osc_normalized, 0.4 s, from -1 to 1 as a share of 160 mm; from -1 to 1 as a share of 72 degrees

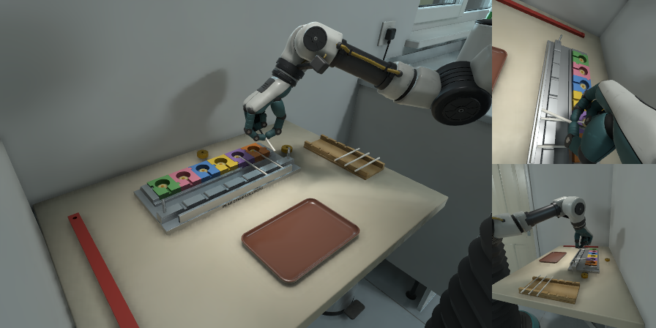R 525 -310 92, -9 9 -99, 92 39 -5, 0, tips 17 37 106, 20 52 108, 6 44 64, -10 42 58, -22 41 52. Base. Camera 508 326 425, 8 -84 -53, -99 -10 2

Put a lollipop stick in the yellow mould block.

[0.311, 0.188, -0.154, 0.034, -0.013, 0.233, 1.00, 0.000, 0.000, 0.000, 0.000, 0.000, 0.000, 0.000, 0.000, 0.000, 0.000, 0.000, 0.000, 0.000, 0.000, 0.000, 0.000, 0.000, 0.000]
